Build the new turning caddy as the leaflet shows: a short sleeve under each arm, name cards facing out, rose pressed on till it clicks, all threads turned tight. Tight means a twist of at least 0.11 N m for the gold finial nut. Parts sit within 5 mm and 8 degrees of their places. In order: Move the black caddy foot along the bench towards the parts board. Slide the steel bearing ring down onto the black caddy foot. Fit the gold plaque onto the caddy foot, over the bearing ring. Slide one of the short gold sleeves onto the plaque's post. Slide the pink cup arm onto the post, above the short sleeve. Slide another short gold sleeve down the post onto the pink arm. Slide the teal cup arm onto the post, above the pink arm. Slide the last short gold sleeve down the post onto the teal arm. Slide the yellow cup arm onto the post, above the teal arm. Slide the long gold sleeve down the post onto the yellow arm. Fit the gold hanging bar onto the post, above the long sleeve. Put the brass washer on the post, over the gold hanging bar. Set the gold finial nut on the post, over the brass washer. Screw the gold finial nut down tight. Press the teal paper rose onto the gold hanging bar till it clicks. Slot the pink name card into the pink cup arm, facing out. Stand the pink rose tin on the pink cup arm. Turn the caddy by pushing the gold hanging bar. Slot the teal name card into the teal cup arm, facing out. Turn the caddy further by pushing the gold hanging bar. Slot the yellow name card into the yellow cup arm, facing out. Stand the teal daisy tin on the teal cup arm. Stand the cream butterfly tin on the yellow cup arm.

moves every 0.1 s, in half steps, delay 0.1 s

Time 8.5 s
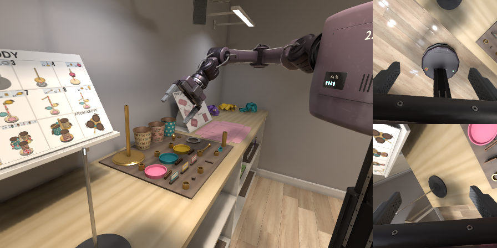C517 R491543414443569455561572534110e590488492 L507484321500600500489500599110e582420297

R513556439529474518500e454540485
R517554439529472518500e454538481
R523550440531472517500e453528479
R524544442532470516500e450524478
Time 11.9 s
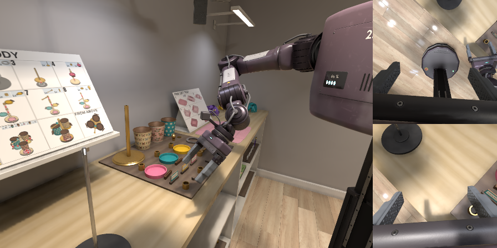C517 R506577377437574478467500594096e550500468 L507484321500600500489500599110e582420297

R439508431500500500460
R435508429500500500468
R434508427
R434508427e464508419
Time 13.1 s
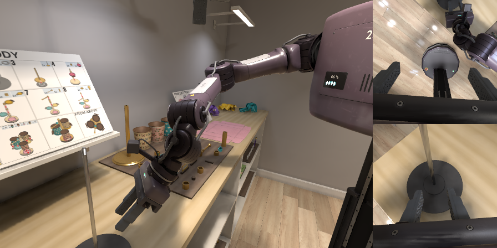C517 R466584335437575478467500595038e532508421 L507484320500600500489500599110e582420297

hold
hold
hold
hold
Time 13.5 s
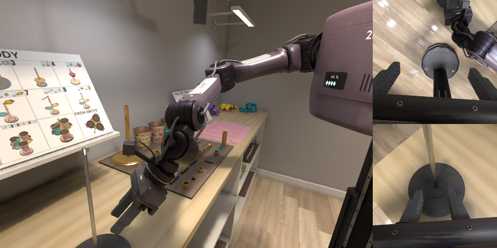C517 R465584334437575478467500594038e532508419 L507484321500600500489500599110e582420297

hold
R502498503
hold
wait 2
R495498499
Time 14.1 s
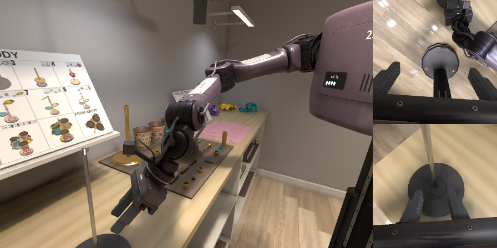C517 R465584334437574478467500594038e532508420 L507484321500600500489500599110e582420297

R485500495
R475502489
R467504487
R465506488
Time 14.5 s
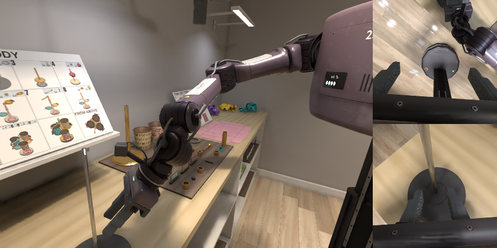C517 R460584332437575478467500594038e532508416 L507484321500600500489500599110e582420297

R468506489
R477504493499500503500
R486502496
R495500499
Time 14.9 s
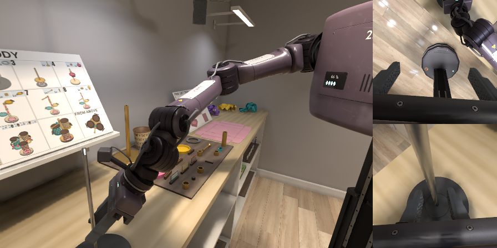C517 R453586330437574478467500594038e533509409 L507484320500600500489500599110e582420297

hold
hold
R503498501500500500462
hold
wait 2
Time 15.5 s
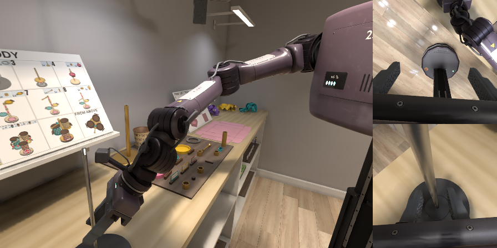C517 R452586329436574478467500594038e533509408 L507484321500600500489500599110e582420297

hold
hold
hold
hold
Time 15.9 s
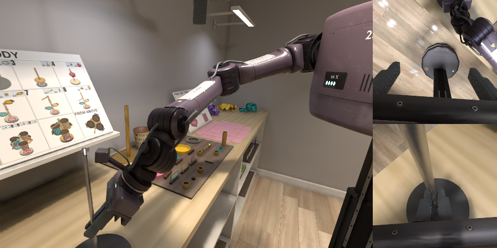C517 R452586329436574478467500594008e533509408 L507484321500600500489500599110e582420297

R503496501
R503486501
R504472502
R505446504
R506428510
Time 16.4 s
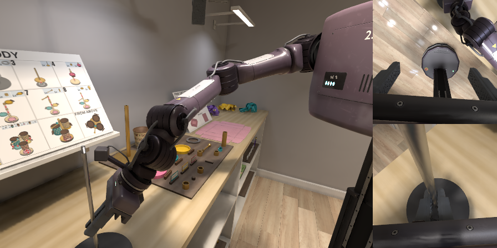C517 R452584329437575478467500594008e532508409 L506484320500600500489500599110e582420297

R519434528
R529456550
R540484572
R548500586
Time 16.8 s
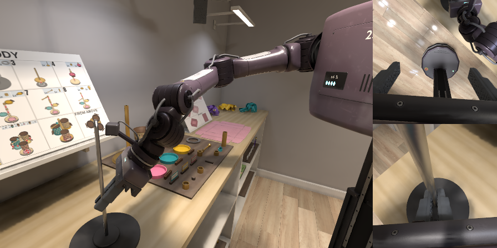C517 R457574337437574478467500594008e531503419 L507484320500600500489500599110e582420296

R553508594
R552510592
R552512592e528492583
R553512590e533490580
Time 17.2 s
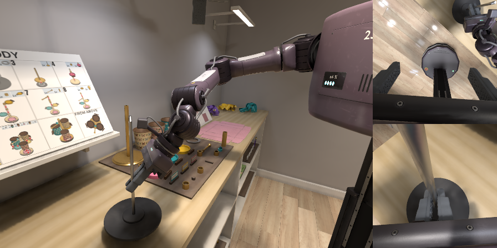C517 R468578358437574478467500594008e534503441 L507484321500600500489500599110e582420296

R547508577e534492570
R539510563e530494555
R522514538
R512520516
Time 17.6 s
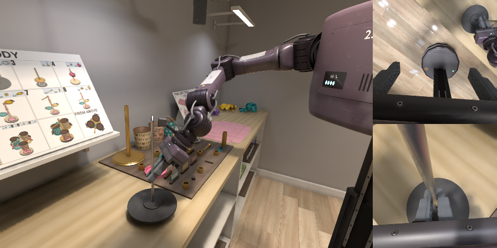C517 R476581373437574478467500594008e542501458 L507484321500600500489500599110e582420296

R506518503
R505514501
R504502500
hold
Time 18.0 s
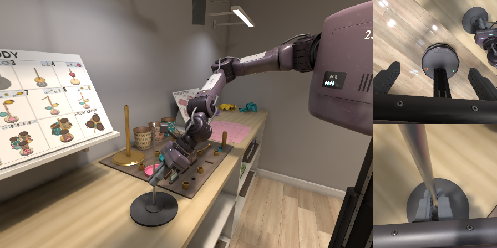C517 R477586375437574478467500594008e543503459 L507484321500600500489500599110e582420297

R506498499
hold
hold
R504492500
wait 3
R504492500
hold
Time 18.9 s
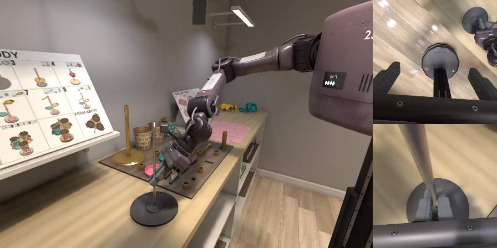C517 R477586375437574478467500594008e543503459 L507484321500600500489500599110e582420296

hold
hold
R503498498500500500530
hold
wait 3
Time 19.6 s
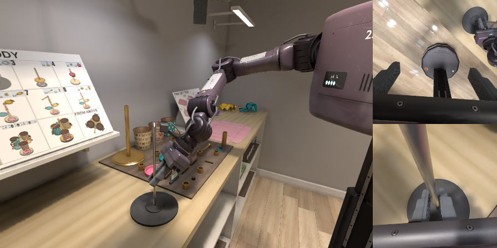C517 R477586375436574478467500594015e543503459 L507484321500600500489500599110e582420297

hold
R503500501
hold
hold
